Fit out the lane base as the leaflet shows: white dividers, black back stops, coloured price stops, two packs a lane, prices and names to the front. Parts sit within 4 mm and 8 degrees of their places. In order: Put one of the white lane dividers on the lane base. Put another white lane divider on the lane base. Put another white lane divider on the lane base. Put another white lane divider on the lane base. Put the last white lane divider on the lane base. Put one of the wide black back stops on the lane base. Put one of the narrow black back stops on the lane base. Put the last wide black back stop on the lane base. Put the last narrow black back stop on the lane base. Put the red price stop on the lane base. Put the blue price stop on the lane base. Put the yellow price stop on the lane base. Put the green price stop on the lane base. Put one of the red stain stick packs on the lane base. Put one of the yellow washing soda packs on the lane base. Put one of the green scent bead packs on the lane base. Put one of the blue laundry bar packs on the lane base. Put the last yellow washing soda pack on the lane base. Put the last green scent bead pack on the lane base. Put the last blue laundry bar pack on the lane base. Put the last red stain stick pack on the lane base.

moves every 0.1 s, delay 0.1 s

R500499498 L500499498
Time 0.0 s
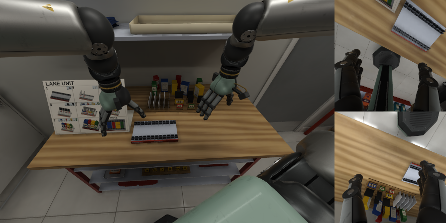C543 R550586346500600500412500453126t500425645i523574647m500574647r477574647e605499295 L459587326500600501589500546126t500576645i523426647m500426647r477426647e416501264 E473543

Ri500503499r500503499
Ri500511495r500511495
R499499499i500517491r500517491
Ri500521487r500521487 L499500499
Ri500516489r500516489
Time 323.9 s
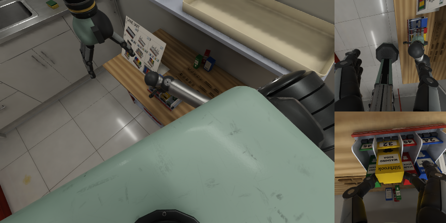C566 R501674364530589535430496571052t500464645i523578645m500534646r477577645e560626299 L452578329500600501585500552126t500576645i523426647m500426647r477426647e414492264 E469566

hold
hold
R499499498
R499500498
hold
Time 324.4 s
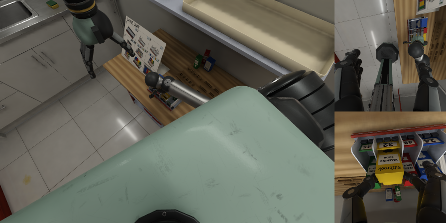C566 R501674364530589535430496571052t500464645i523578645m500534646r477578645e560626299 L452578329500600501585500552126t500576645i523426647m500426647r477426647e414492264 E469566

R500500499
R500501499
R500501499
R500501498
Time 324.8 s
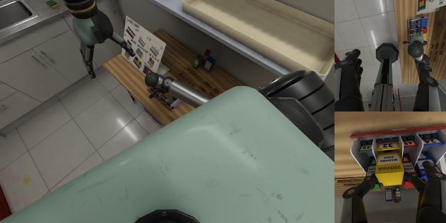C566 R501675364530589535429496571052t500464645i523578645m500534646r477578645e561626299 L452578329500600501585500552126t500576645i523426647m500426647r477426647e414492264 E469566

R500501498
R500501498
R500500499
R500500499
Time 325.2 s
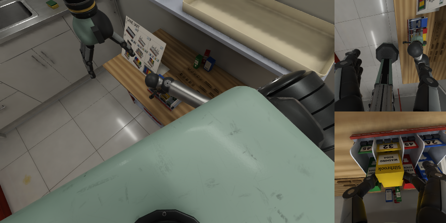C566 R501676364530589535429496571052t500464645i523578645m500534646r477578645e561626299 L452578329500600501585500552126t500576645i523426647m500426647r477426647e414492264 E469566

R500501499
hold
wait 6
Rt500520495m500472492
Rt500510499m500486498
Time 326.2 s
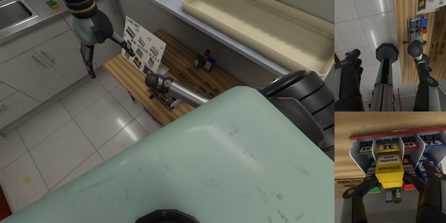C566 R501676364530589535429496571052t500464645i523578645m500534646r477578645e561626299 L452578329500600501585500552126t500576645i523426647m500426647r477426647e414492264 E469566

R500498498t500499500m500499500r500500501
Rm500501500r500500501
R500498499t500499500r500499500
Rr500499500
Rt500499500m500501500r500499500
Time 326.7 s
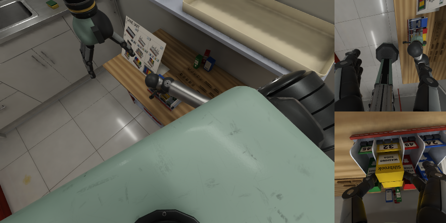C566 R501676364530589535429496571056t500462645i523578645m500536646r477578645e561626299 L452578329500600501585500552126t500576645i523426647m500426647r477426647e414492264 E469566

R500498499t500496500m500504500r500500499
R500497499t500495500
R500491499
R500485499t500501500i500525484m500498500r500525484
R503480503m500495500
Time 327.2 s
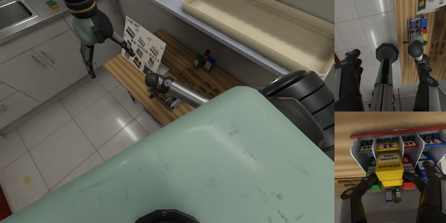C566 R501674364530589535430496571063t500458645i523579644m500539646r477579644e560626299 L452578329500600501585500552126t500576645i523426647m500426647r477426647e414492264 E469566

R508478509t500499500
R517480521501499500500t500496500m500495500
R527484532t500497500
R533489539502499501500t500502500
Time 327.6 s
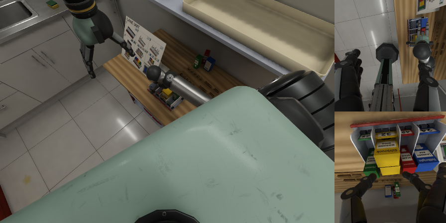C566 R506665371530589536429496570059t500457645i523602629m500534646r477602629e562626299 L452578329500600501585500552126t500576645i523426647m500426647r477426647e415492264 E469566

R534495541503498502500t500507500
R535499541503497502500t500505500m500499500
R535500542504497503500t500505500
R536502542504497503500t500505500
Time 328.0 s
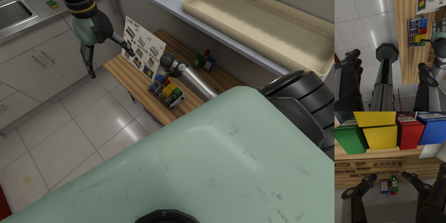C566 R521664390526588539427491568054t500461645i523602629m500533646r477602629e566624301 L452578329500600501585500552126t500576645i523426647m500426647r477426647e414492264 E469566

R535503541504497503500t500502500m500496500r500500501
R535502541504497503500t500507499i500496503m500488498r500498502
R535502541504497503500t500502500i500501500m500501500r500500501
R535502542504497503500m500504500
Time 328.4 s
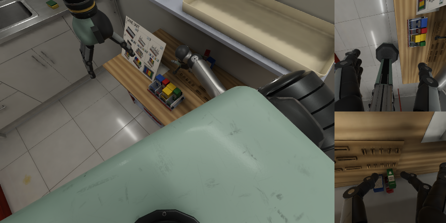C566 R537665409520587545425485564043t500466645i523601631m500526646r477602630e569621305 L452578329500600501585500552126t500576645i523426647m500426647r477426647e414492264 E469566

R535502541503497503500m500506501
R535501542503497504500
R534502540504497503500r500502498
R531502536504498503500r500502498
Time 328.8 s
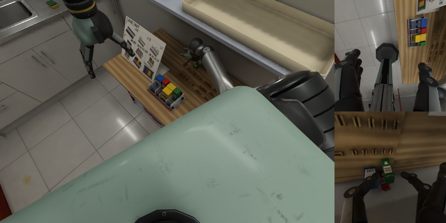C566 R552666427514586549423478560048t500466645i523603629m500532647r477601631e570615314 L452578329500600501585500552126t500576645i523426647m500426647r477426647e414492264 E469566

R526502530504498502500
R517502520
R510502511502499501500
R505500504
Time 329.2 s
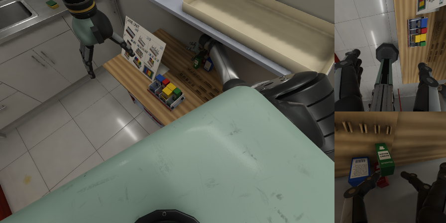C566 R562668439510584553422474557048t500466645i523603629m500532647r477601631e571610320 L452578329500600501585500552126t500576645i523426647m500426647r477426647e414492263 E469566

hold
R500498499
hold
hold
R499502498
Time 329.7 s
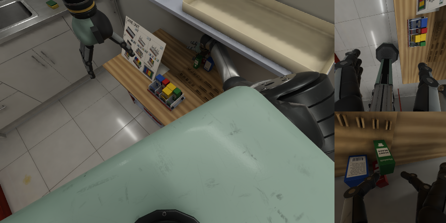C566 R563668441510584554422473557048t500466645i523603629m500532647r477601631e571610321 L452578329500600501585500552126t500576645i523426647m500426647r477426647e414492263 E469566

R499505497500501500500
R499510497
R500513498t500502500m500498500r500502498
R500511498t500505500m500495500
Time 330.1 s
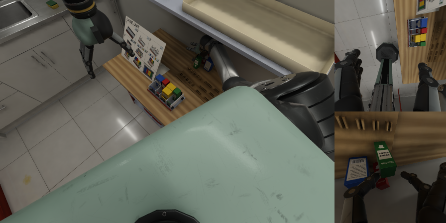C566 R563672440510584553423473557048t500466645i523603629m500532647r477601631e570610321 L452578329500600501585500552126t500576645i523426647m500426647r477426647e414492263 E469566

R500507498
R499503498t500505500m500495500
R499500498t500505500m500495500
Rt500505500m500495500
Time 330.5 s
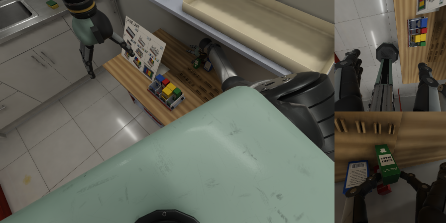C566 R563675440510584553423473557038t500471645i523603629m500526647r477600631e570610321 L452578329500600501585500552126t500576645i523426647m500426647r477426647e414492263 E469566

Rt500501500m500495500
Rt500507498i500498502m500490497r500501499
Rt500514496i500494505m500480493r500499501
Rt500520493m500472488r500495504
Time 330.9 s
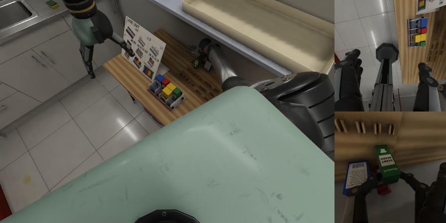C566 R563675440510584553423473557034t500472645i523602630m500523647r477600632e570610321 L452578329500600501585500552126t500576645i523426647m500426647r477426647e414492263 E469566

R500497498i500494505r500494505
R499492498t500521493i500494505m500473489r500493505
R498486495i500494505r500494504
R494483486i500493505r500495503
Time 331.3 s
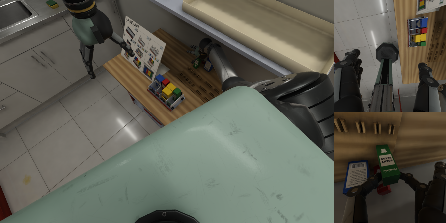C566 R562674440510584553423473557031t500474645i523595636m500522646r477592638e571610320 L452578329500600501585500552126t500576645i523426647m500426647r477426647e414492263 E469566

R489481475501501499500t500520493i500494504r500494504
R482481463502501499500r500494504
R477481455502501499500i500496502r500494503
R476481452501501499500i500496502r500498501
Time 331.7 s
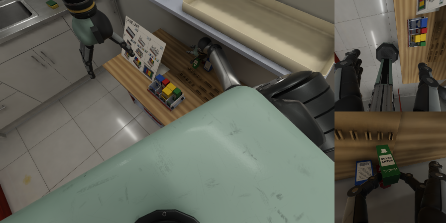C566 R557666428511583555423473557031t500474645i523588640m500522646r477586642e575618307 L452578329500600501585500552126t500576645i523426647m500426647r477426647e414492263 E469566

R475480452i500496502r500499500
R475481452i500496502r500497501
R474481453i500496502
R474481452498500501500i500496502r500496502
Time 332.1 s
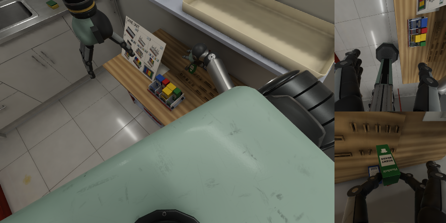C566 R546658408512582555423473557031t500474645i523583643m500522646r477582643e575624294 L452578329500600501585500552126t500576645i523426647m500426647r477426647e414492264 E469566

R475480452497500501500
R475481452496499501500i500497501r500497501
R475481453495499502500
R475482452493500503500
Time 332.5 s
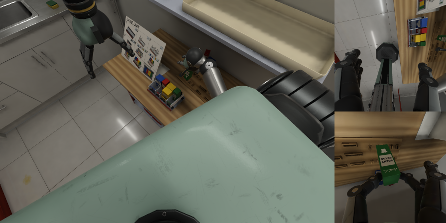C566 R535651388510585552423474558031t500474645i523579645m500522646r477578645e565631280 L452578329500600501585500552126t500576645i523426647m500426647r477426647e414492264 E469566

R475482453493500502500
R474484452493499502500
R474487452493499502500
R472492455
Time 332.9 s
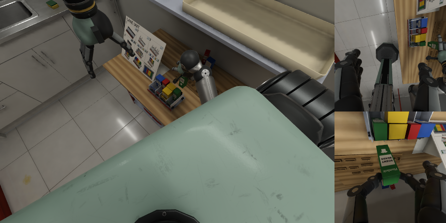C566 R525644367506590544423477559031t500474645i523578645m500522646r477577645e553634269 L452578329500600501585500552126t500576645i523426647m500426647r477426647e415492264 E469566

R471497461e505500489
R475507472502501499500e522498501
R477516483506501498500e539494516
R481526492508500498500e549489532
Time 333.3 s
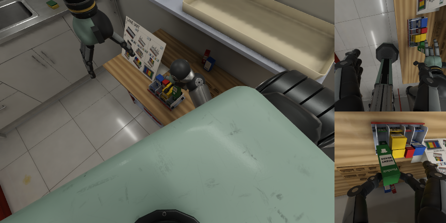C566 R514645353508589544423477560031t500474645i523578645m500522646r477577645e564632270 L452578329500600501585500552126t500576645i523426647m500426647r477426647e415492265 E469566

R487531498508500498500e547484541
R494528500505500499500
R497519499
R498509498
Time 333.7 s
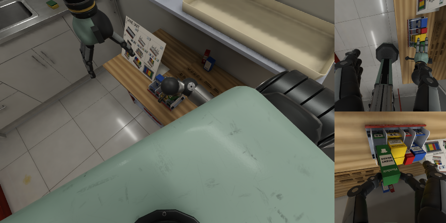C566 R509657352510584553423473558031t500474645i523578645m500522646r477577645e578626283 L452578329500600501585500552126t500576645i523426647m500426647r477426647e414492264 E469566

hold
hold
hold
R501501501499501498500
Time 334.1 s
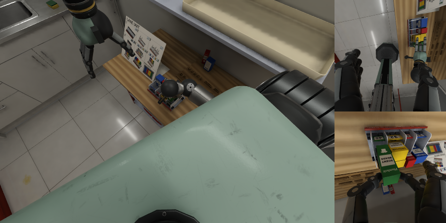C566 R509658353510585552423473558031t500474645i523578645m500522646r477577645e579626284 L452578329500600501585500552126t500576645i523426647m500426647r477426647e414492264 E469566

R502502502498502497500
R501505501
R501509500499501498500
R501514500
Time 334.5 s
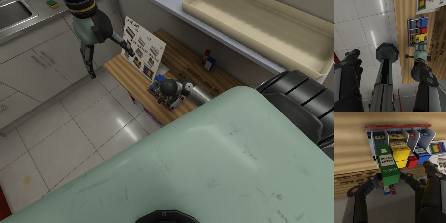C566 R510660353513585550423476560031t500474645i523578645m500522646r477577645e577627284 L452578329500600501585500552126t500576645i523426647m500426647r477426647e414492264 E469566

R501518500
R501522500
R501522499
R500519498
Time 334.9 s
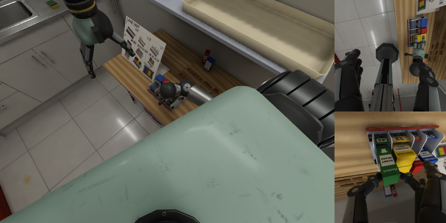C566 R510669354514585550423478560031t500474645i523578645m500522646r477577645e581623291 L452578329500600501585500552126t500576645i523426647m500426647r477426647e414492264 E469566

R499513498
R500507498
hold
hold
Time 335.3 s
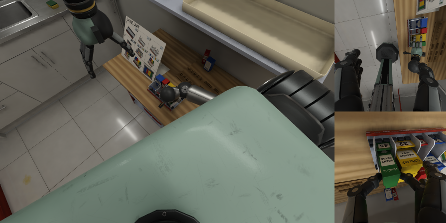C566 R510674354514585550423478560031t500474645i523578645m500522646r477577645e583621294 L452578329500600501585500552126t500576645i523426647m500426647r477426647e414492264 E469566

hold
hold
hold
R499500499
hold
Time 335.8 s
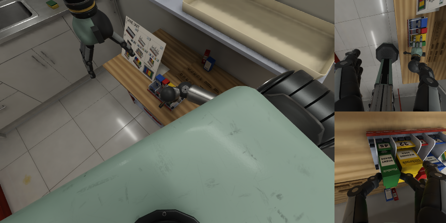C566 R510674354514585550423477560031t500474645i523578645m500522646r477577645e583621295 L452578329500600501585500552126t500576645i523426647m500426647r477426647e414492264 E469566

R500499498
R500499499
hold
hold
hold
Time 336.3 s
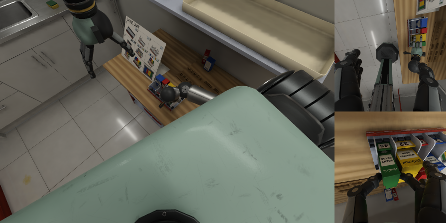C566 R510674354514586550423478560031t500474645i523578645m500522646r477577645e583621295 L452578329500600501585500552126t500576645i523426647m500426647r477426647e414492264 E469566

hold
Rt500516495i500499500m500480493
R499498499t500505499i500499500m500493499
Rt500499500i500501500m500500501
Ri500501500m500501500
hold
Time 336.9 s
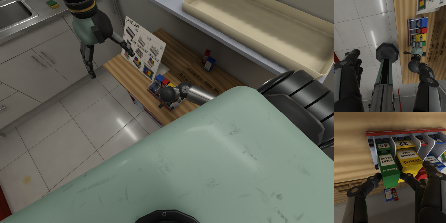C566 R510674354514586550423478560034t500472645i523579645m500524647r477577645e583621294 L452578329500600501585500552126t500576645i523426647m500426647r477426647e414492264 E469566

Rt500500499m500501499
R500498499t500498500m500503500
R500496499t500497500m500503500
R500491498m500503500
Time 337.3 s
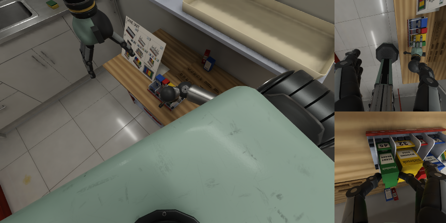C566 R510674354514586550423477560038t500470645i523579645m500526646r477577645e583621294 L452578329500600501585500552126t500576645i523426647m500426647r477426647e414492264 E469566

R501487498t500499500m500501500
R503486501501503501500
R507488505503508503500t500499500i500511494m500502500r500511494
R514491511505515507500t500495500i500514492m500506500r500517491
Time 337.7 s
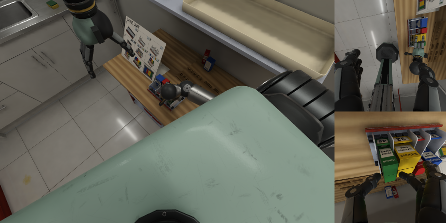C566 R512668355515585551427475564040t500469645i523581644m500527646r477579644e582623291 L452578329500600501585500552126t500576645i523426647m500426647r477426647e414492264 E469566

R522494518506521510500t500492500i500514492m500510500
R528496522508526512500t500489500i500513491m500512500r500512492
R530497525509529513500t500489500i500511492m500511500r500510492
R530497527510530514500
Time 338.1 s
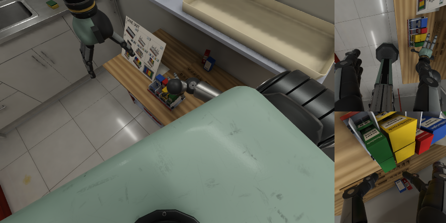C566 R523666365519582554461456581062t500460645i523598633m500539646r477597634e590618293 L452578329500600501585500552126t500576645i523426647m500426647r477426647e414492264 E469566

R529498528510530514500i500504496r500505496
R528499528510529514500t500498500
R528500529511529514500i500501499r500501499
R528500530511529514500
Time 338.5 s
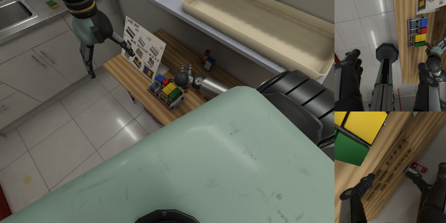C566 R536666378526579556510440580069t500456645i523602630m500543646r477602630e595613297 L452578329500600501585500552126t500576645i523426647m500426647r477426647e414492264 E469566

R528501531511529515500
R527501531512530515500
R527501530512529514500
R527500531512528514500
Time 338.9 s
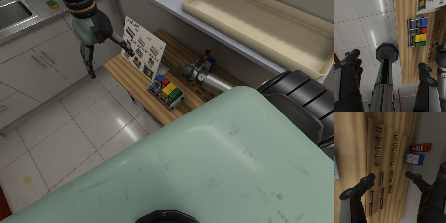C566 R548667392534576555555436554069t500456645i523602629m500543646r477602629e594612299 L452578329500600501585500552126t500576645i523426647m500426647r477426647e414492264 E469566

R527501531512529514500
R527501531512529514500
R526501531512529514500
R526501531512529514500e482503515
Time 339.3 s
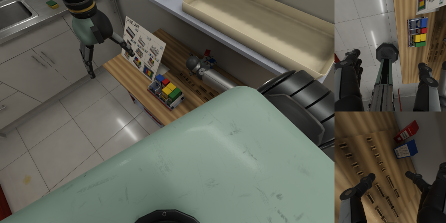C566 R560668407541575552583446513069t500456645i523602629m500543646r477602629e588615302 L452578329500600501585500552126t500576645i523426647m500426647r477426647e414492264 E469566

R526500531513529514500e480501517
R526500531513528513500e477501518
R524501529513528513500e474501520
R524501529513529513500e472498523
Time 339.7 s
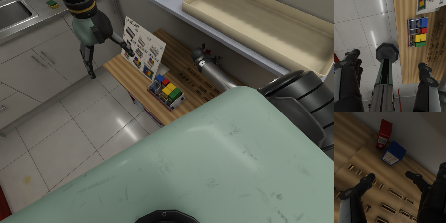C566 R572668420547575547588467466069t500456645i523602629m500543646r477602629e579615309 L452578329500600501585500552126t500576645i523426647m500426647r477426647e414492264 E469566

R524501529513529513500
R522500527512526512500
R519501523510522510500
R513501516508516507500
